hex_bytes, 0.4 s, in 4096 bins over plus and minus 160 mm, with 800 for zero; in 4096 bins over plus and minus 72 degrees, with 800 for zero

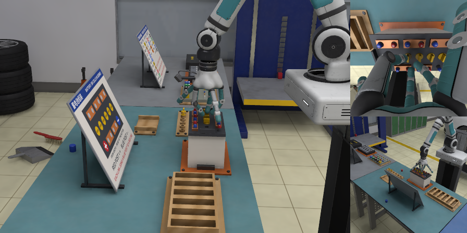R 114 504 1430, 0 100 0, 84 0 54, 22, tips 0 -17 146, 113 -37 129, 14 13 146, -6 20 145, -113 -37 129. Base. Camera 684, 0 34 94, 100 -1 0

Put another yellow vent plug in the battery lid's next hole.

B999BA714803806542DE180082A7FF8008008007E17F87FB80C7C17FF800800800800800800
